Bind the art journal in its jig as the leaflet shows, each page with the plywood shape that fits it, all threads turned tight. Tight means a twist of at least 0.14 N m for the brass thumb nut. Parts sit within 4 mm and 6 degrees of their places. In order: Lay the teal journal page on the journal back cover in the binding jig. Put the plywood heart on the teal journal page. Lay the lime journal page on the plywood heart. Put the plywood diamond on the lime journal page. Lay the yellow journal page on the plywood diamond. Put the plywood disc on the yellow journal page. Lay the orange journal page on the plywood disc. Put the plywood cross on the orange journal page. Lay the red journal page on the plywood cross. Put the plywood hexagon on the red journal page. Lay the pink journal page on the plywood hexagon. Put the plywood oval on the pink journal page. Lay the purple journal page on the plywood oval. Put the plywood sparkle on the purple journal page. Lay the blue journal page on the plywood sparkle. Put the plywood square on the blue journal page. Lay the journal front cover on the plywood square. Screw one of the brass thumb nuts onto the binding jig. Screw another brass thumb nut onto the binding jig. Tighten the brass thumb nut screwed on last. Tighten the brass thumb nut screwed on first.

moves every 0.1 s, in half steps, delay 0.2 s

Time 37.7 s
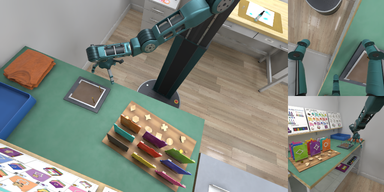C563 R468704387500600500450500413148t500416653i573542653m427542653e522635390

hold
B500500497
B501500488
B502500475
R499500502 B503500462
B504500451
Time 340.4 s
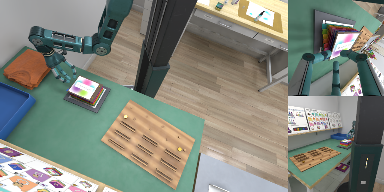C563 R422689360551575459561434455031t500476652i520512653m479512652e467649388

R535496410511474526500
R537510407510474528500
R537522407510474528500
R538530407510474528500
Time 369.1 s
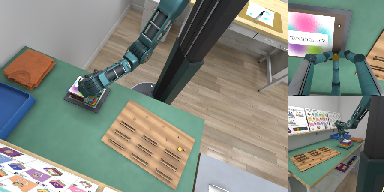C563 R455695338500600500554500416016t500483651i514508652m487508651e511632369

Rt500499500i501500500m499500500
R500498500500470500500t500499500i501501500
R500500500498416499500t500498500i501501500m499501500
R502500501500388500500t500498500i501501500m498501500
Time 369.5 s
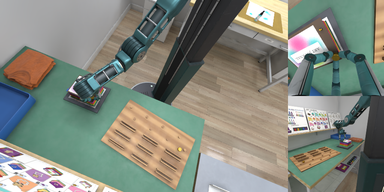C563 R454695338499600501530501405020t500481652i516509652m485508652e507627366

R501500502500382500500
R499500502500382500500i502501500m498501500
R499500502500382500500t500502501i498499500m501499501
R500500500500382500500t500504501i496498500m503498501
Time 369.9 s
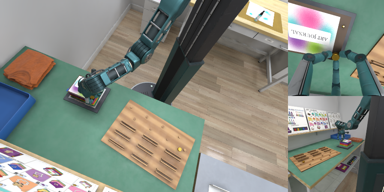C563 R455695338500600500590500456023t500479652i517510652m483510652e517639376

R499500502499390502500t500504500
R499500502499422502500t500502499i497498499m502499499
Rt500506496i491495494m508495495
R498500499500530500500t500510495i486492492m513493492
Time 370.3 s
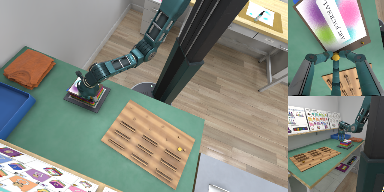C563 R455695338500600501596500528019t500482653i515509653m485509653e522644385

R499500498498584499500t500508496i490494494m510494494
R499500498499612502500m510494494
R500498500499618502500t500509496i488493494m511493494
R500498500500618500500t500510495i486492492m513493492
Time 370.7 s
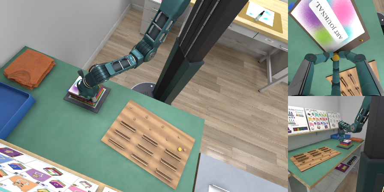C563 R455695338500600500599500484017t500483652i514508651m486508651e520642380

R500498500500618500500t500511495m514492492
R500498500502618501500
R500498500502612501500
R500498500501580498500
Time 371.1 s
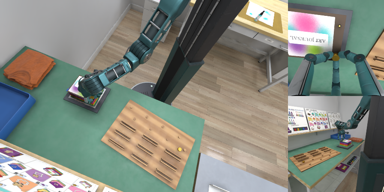C563 R455695338499600500554500416016t500483651i514508651m486508651e511632370

R500498500501542498500
R500498500500516500500t500509496i489494494m511494494
Rt500507497i491495495m509495495
R502498501
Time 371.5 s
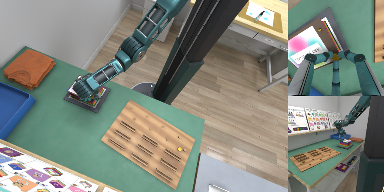C563 R454695338499600500518501402016t500483651i514508651m486508651e505624365

hold
hold
hold
hold
hold
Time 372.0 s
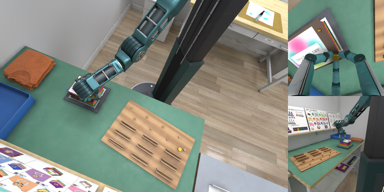C563 R455695338499600500518500402017t500483652i514508651m486508651e505625365

R502496501
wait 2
R500498500
hold
Rt500504499i495498498m505497498
R500498500500498500500t500499500i499500500m501500500
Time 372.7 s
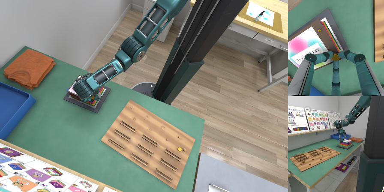C563 R455695338499600500518501402017t500482652i514508651m486508651e505625365

R500498500500474500500i501500500m499500500
R500498500500432500500t500499500i501501500m499501500
R502500501500398500500t500498499i501501499m498501499
R501500502500386500500i501501499
R501500502500382500500m498501500
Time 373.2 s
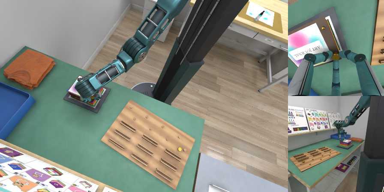C563 R454695337500600500548500412021t500480652i516509652m485509652e511632369

R501500502502382501500t500499501i502501501m498501501
R501502502502382501500t500502501i498499501m502499501
R499502502500384500500t500503501
R499500502500404500500t500504500i496498500m504498500
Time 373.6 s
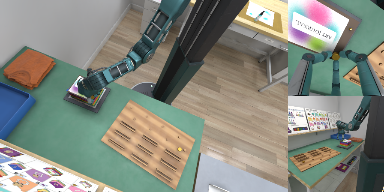C563 R455695338500600501597500477025t500479652i517510652m483510652e520642380

R499500502499440502500t500501500i499500500m501500500
R500500500498498499500t500504498i494496497m506497497
R500502500498560499500t500509495i488493493m511493493
R500502500500602500500
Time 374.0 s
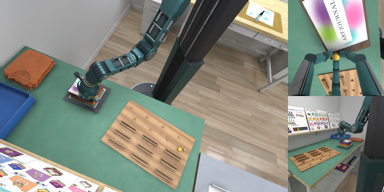C563 R455695338499600501595501532020t500481653i516509653m485509653e522644385

R501500498500616500500t500509496i489493494m512493494
R500498500500618500500t500510496i487493493m513492493
R500498500500618500500t500511495m514492492
R500498500502618501500
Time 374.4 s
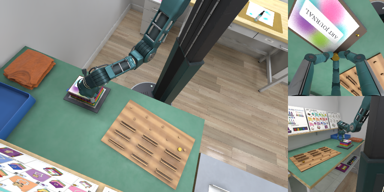C563 R455695338500600500593500464016t500482651i514508651m486508651e518639376

R500498500502618501500
R500498500500596500500t500505498i493496497m507496497
R500498500500560500500t500501500i499500500m500500501
R500498500500502500500t500499500i501500500m499500500
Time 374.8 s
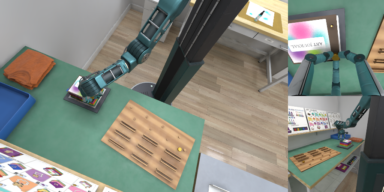C563 R455695338499600500536500407016t500483651i514508651m486508651e507627366

R500500500500440500500t500498500i501501500m499501500
R502500501501398498500t500498499i501501499m498501499
R502500501500384500500i501501499
R500500500500382500500t500499500
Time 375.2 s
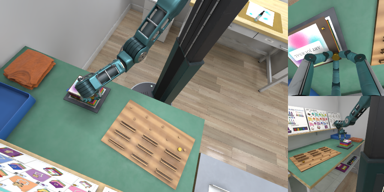C563 R455695338500600500547500412021t500480652i516509652m484509652e511632369

R499500502500382500500i502501500m498501500
R499500502500382500500t500503501i498499501m502499501
R499500502499384502500i498499501
R499500502499404502500t500504501
